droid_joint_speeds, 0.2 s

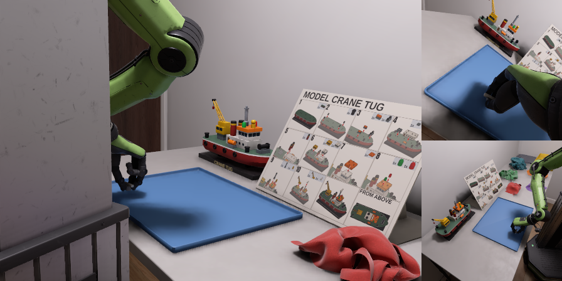R joints -35 39 100 -84 126, 167 -479 39, 0 -4 -100, -32 -95 3, 6, tips 15 36 124, 24 57 126, 7 58 125, -10 40 62. Torso joints 871. Base. Camera -600 321 397, 54 -82 -22, -83 -55 2

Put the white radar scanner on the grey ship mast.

[0.29, 0.26, 0.00, -0.38, -0.12, 1.00, 0.000, 0.000, 0.000, 0.000, 0.000, 0.000, 0.000, 0.000, 0.000, 0.000, 0.000, -0.008, 0.000, 0.000, 0.000, 0.00]
